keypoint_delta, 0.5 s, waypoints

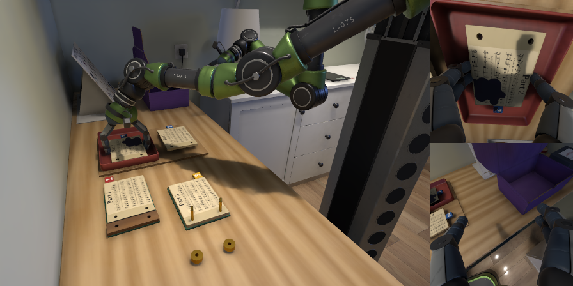R -46 255 1069, -81 59 8, 10 -1 100, 120, tips 0 -69 146, 12 68 147, -12 68 147. L -271 395 699, 0 100 1, -92 0 -40, 96, tips 0 58 145, 12 -56 146, -12 -56 146. Base. Camera 423, 1 47 88, 100 -2 0

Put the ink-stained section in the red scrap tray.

R500500500499500496500500505t500500500i500500500m500500500 L500500500489499495511499505t500505500i500494500m500494500 B500500500
